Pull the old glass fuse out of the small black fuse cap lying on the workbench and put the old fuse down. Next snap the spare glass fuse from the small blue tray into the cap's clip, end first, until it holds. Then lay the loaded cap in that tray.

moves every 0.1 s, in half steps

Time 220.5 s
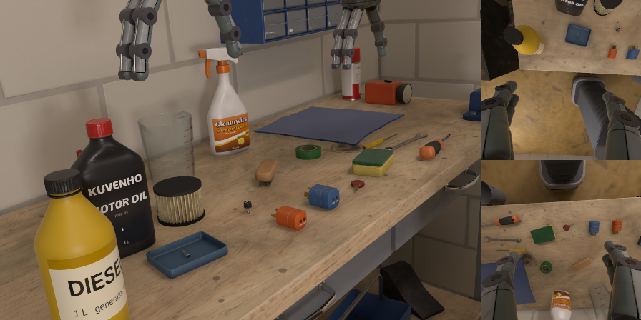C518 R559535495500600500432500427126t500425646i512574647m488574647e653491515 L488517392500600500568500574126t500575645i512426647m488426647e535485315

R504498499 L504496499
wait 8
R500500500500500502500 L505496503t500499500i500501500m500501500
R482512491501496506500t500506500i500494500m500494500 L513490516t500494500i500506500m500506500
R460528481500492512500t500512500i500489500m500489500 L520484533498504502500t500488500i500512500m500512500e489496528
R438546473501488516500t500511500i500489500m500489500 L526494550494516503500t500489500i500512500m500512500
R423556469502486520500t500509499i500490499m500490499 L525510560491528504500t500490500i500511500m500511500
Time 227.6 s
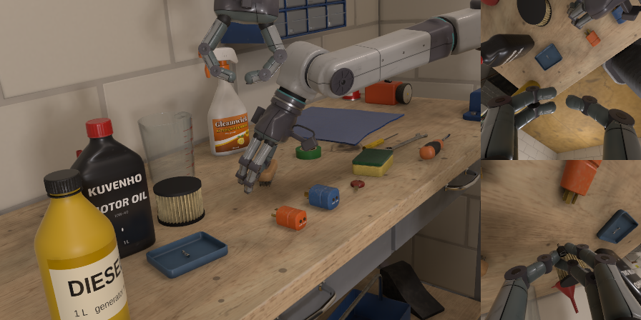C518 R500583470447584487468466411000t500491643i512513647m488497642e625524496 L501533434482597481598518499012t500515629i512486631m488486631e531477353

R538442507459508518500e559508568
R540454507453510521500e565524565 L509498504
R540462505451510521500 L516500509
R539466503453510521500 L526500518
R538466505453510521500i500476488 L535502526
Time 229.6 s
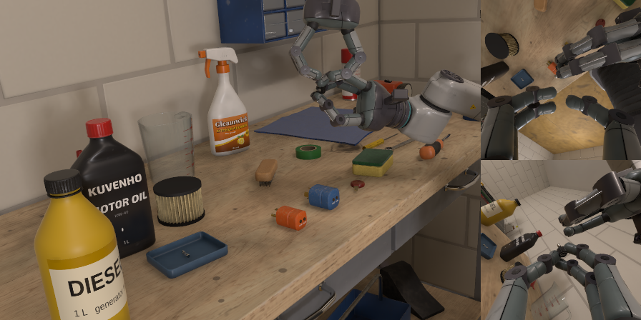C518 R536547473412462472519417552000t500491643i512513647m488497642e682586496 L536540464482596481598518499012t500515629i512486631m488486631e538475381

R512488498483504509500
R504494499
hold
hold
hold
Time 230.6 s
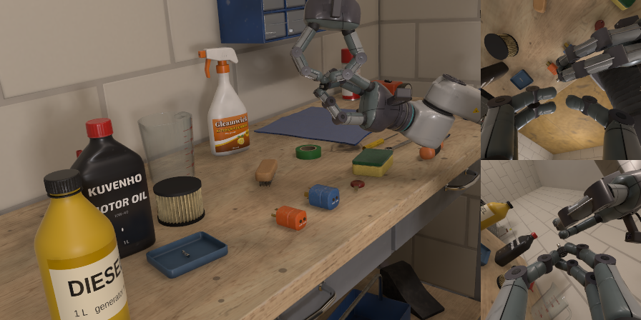C518 R537546473413458475522420556000t500491643i512513647m488497642e682592487 L536541464482597481598518499012t500515629i512486631m488486631e539475381

R501496496
hold
hold
L507502503516502485500
L509506504531506472500
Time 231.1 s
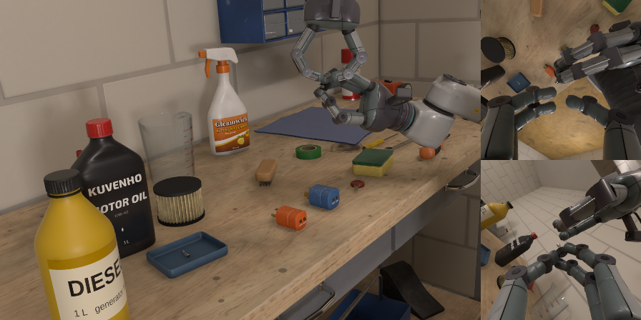C518 R537546473413458475522420556000t500490644i512512647m488496642e682592488 L536541464486598484599514499012t500515629i512486631m488486631e537476379

L502506502538510464500
L500504500536512465500
L500504500526508473500
L502504500515504483500
R504496501500500500500e498494509 L502502502
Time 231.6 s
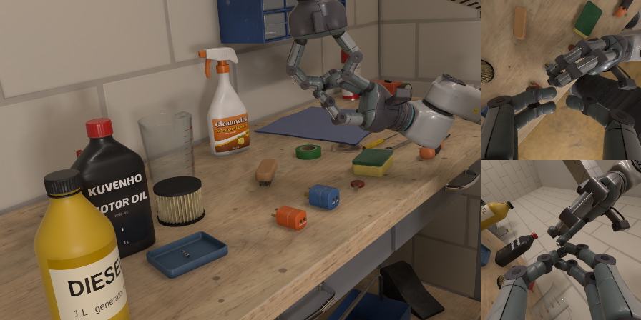C518 R536546473413458475522420556000t500490644i512512647m488496642e682592488 L537543465511599510599490492012t500515629i512486631m488486631e528487365

Re498494511 L502504502
L502504500
R502498498 L502504498
L502500498
hold
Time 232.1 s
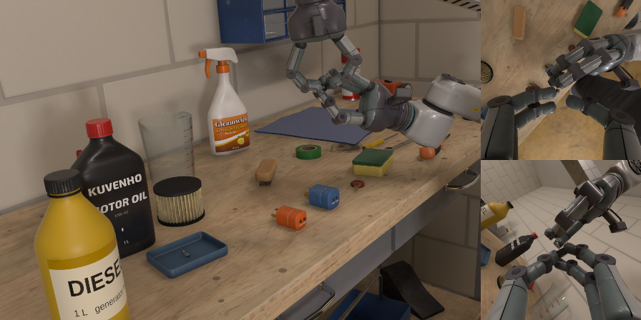C518 R537546473413458475522420556000t500490644i512512646m488496641e682591489 L537544465512599511599489492012t500515629i512486631m488486631e527487365

hold
hold
hold
hold
hold
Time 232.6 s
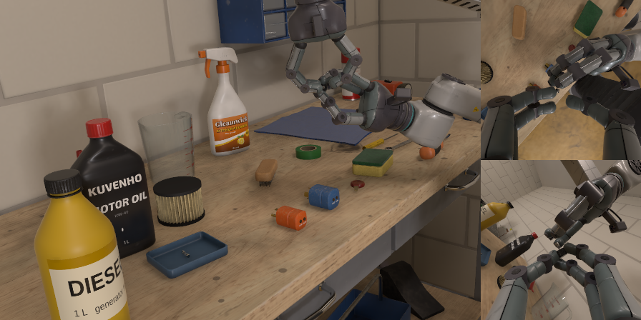C518 R537546473413458475522420556000t500490644i512512646m488496641e682591489 L537544466512599511599489492012t500515629i512486631m488486631e527487365

L504498501
hold
hold
hold
L502498498502502500500
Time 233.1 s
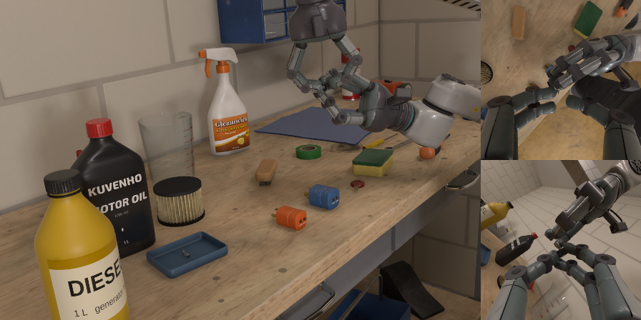C518 R537546473413458475522420556000t500490644i512512646m488495641e682591489 L537544466512599511599489492012t500515629i512486631m488486631e527487365

L500500498
hold
L502498498
hold
hold
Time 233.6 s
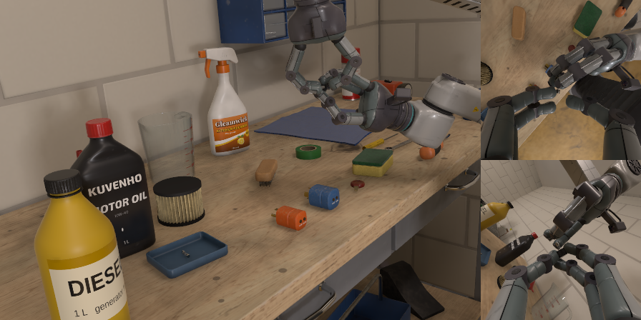C518 R537546473413458475522420556000t500490644i512512646m488495641e682591489 L537545466512599511599489491012t500515629i512486631m488486631e527488365

L502498500
L500500500498500500500
hold
hold
L504496497
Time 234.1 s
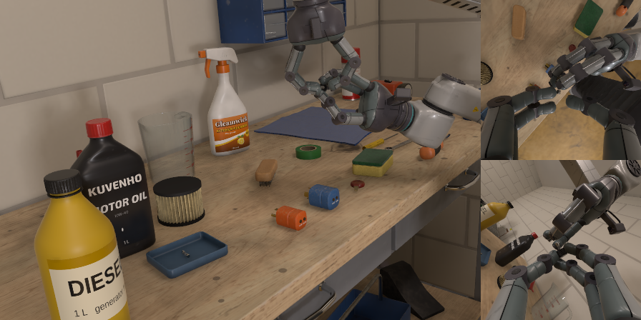C518 R537546473413458475522420556000t500490644i512512646m488495641e682591489 L536545466512599510599489491012t500515629i512486631m488486631e527488365

L504496497
hold
hold
L500500502490496510500e513482526
L501504504479492520500
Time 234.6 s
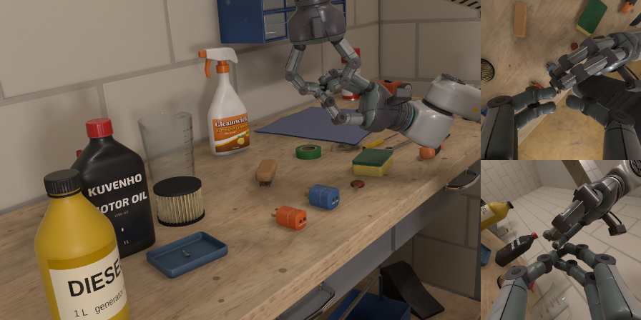C518 R536546473413458475522420556000t500490644i512512646m488495641e682591489 L536546466507600506600493493012t500515629i512486631m488486631e528487366

L501504506474492527500
L499504506474492527500
L497500507476492525500
L495498505478492522500
L492496501483494517500
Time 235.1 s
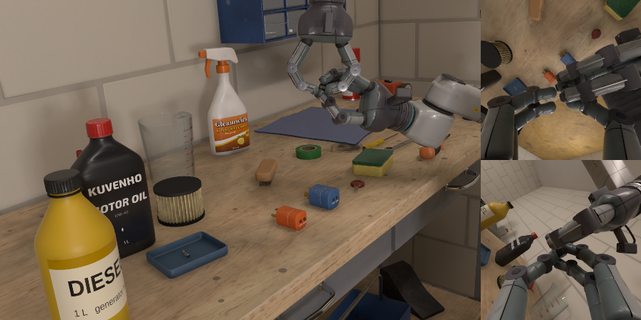C518 R537546473413458475522420556000t500490644i512512646m488495641e682591489 L534546467488598486599512500012t500515629i512486630m488486631e536480381

L492494501490496512500
L492492499495498507500
L492494499
L494496499
L500496498
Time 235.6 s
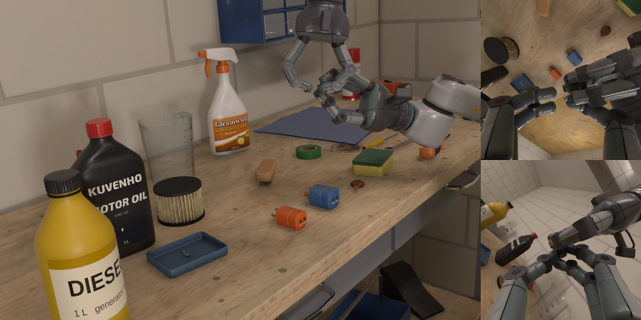C518 R537546473413458475522420556000t500490644i512512646m488495641e682591489 L532546467483597481598518501012t500516630i512486631m488486631e538479385

L508490490t500499500
L516484485
L523476480
L527472481e506482491
L518480489
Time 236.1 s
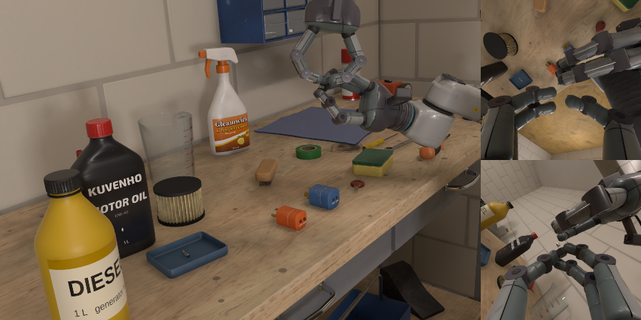C518 R537546473413458475522420556000t500490644i512512646m488495641e682591489 L536541464482597481598518500011t500515630i512486631m488486631e538476381

hold
Rt500517492i500474486 L502498498
hold
hold
hold
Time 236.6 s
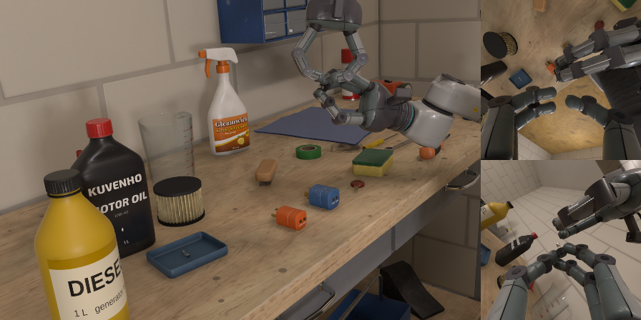C518 R537546473413458475522420556000t500490644i512511646m488495641e682591489 L536541463483597481598518501011t500515630i512486631m488486631e539475381

hold
L509500504511488496500
L514502508523480490500
L509502506529488482500
L504502501531502478500
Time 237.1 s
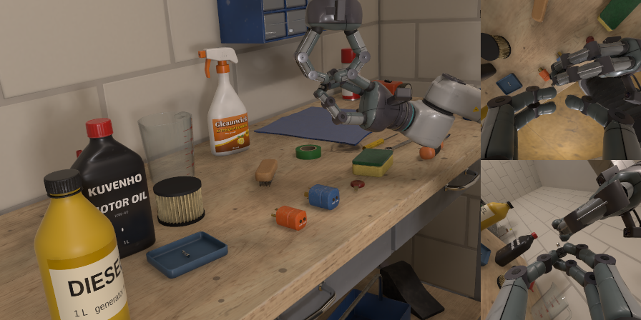C518 R537546473413458475522420556000t500490644i512512646m488495641e682591489 L538541465490599493599510511011t500515630i512486631m488486631e535477376

L500504498530508476500
L500504498527508479500
L500502500516506487500
L502500500
L504500501
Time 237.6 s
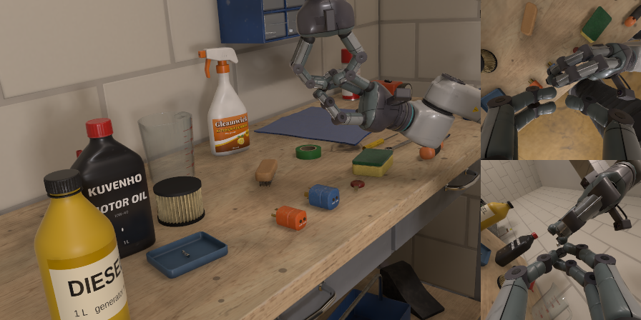C518 R536546473413458475522420556000t500490644i512511646m488495641e682591489 L538543466505599511600494506011t500515630i512486631m488486631e529484365

hold
hold
hold
hold
hold
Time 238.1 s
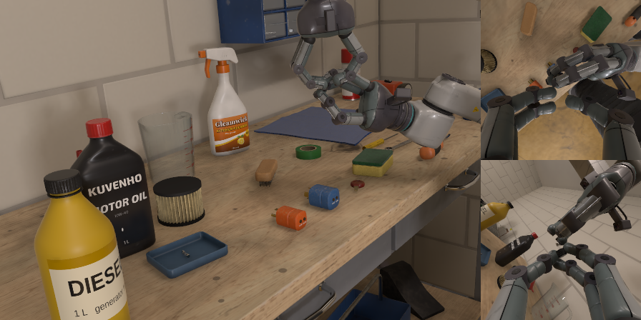C518 R537546473413458475522420556000t500490645i512511646m488494641e682591489 L538543466505599511600494506011t500515630i512486631m488486631e529484366

L504494497
L506492497
L506494497
L508496497
L506498497
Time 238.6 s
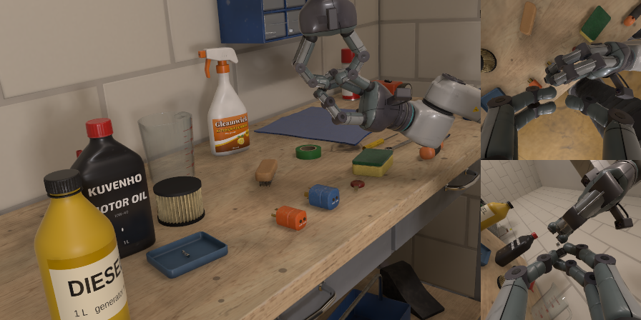C518 R537546473413458475522420556000t500490645i512511646m488494641e682591489 L539542465505599511600495506011t500515630i512486631m488486631e529484365

L504500497
hold
hold
hold
L502498500500498502500
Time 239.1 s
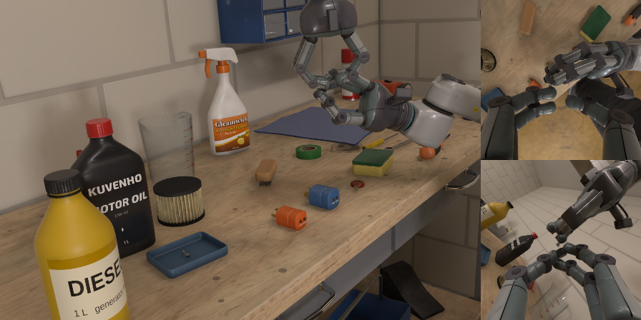C518 R537546473413458475522420556000t500490645i512511646m488494641e682591489 L539543465505599511600495506011t500515630i512486631m488486631e529484365

L500500500
L500500500
L500502500
L500502498
L500502498
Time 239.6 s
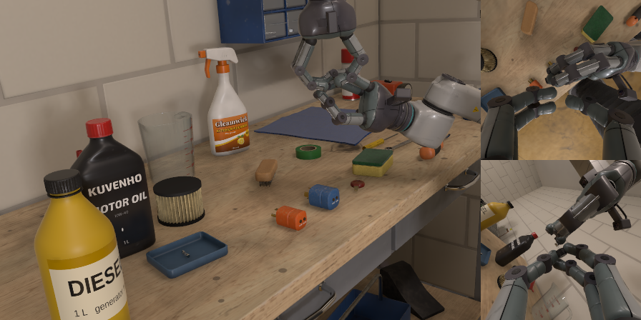C518 R537546473413458475522420556000t500489645i512511646m488494641e682591489 L539544465504599511600495507011t500515630i512487630m488486631e529484365

hold
L502500500i500499501
hold
hold
L504492499
